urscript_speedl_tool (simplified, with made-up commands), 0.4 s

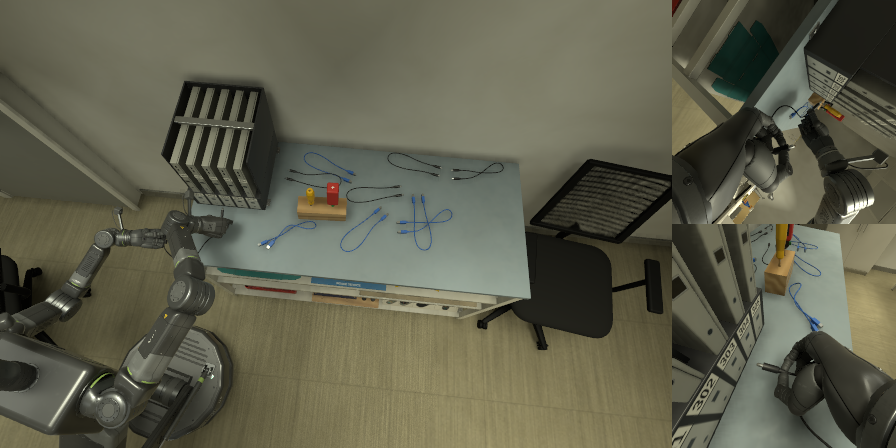R -426 1290 507, -4 88 47, 97 14 -18, 0, tips 18 36 106, 19 51 108, 6 46 63, -10 42 56, -22 42 51. L -614 1253 437, 86 -49 -16, -52 -82 -26, 0, tips 15 -35 106, 19 -55 107, 7 -45 63, -10 -43 56, -22 -42 51. Base. Camera 1354, 1 93 36, 100 -1 0

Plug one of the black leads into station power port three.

right: speedl(in_tool([-0.010, 0.015, 0.129, 0.00, 0.00, 0.00]), a=5)
right: rq_move(254)
right: set_thumb([0.000, 0.000, 0.000])
right: set_index([0.000, 0.000, 0.000])
right: set_middle([0.000, 0.000, 0.000])
right: set_ring([0.000, 0.000, 0.000])
right: set_little([0.000, 0.000, 0.000])
left: speedl(in_tool([0.000, 0.000, 0.000, 0.00, 0.00, 0.00]), a=5)
left: rq_move(254)
left: set_thumb([0.000, 0.000, 0.000])
left: set_index([0.000, 0.000, 0.000])
left: set_middle([0.000, 0.000, 0.000])
left: set_ring([0.000, 0.000, 0.000])
left: set_little([0.000, 0.000, 0.000])
set_base([0.000, 0.000, 0.000])
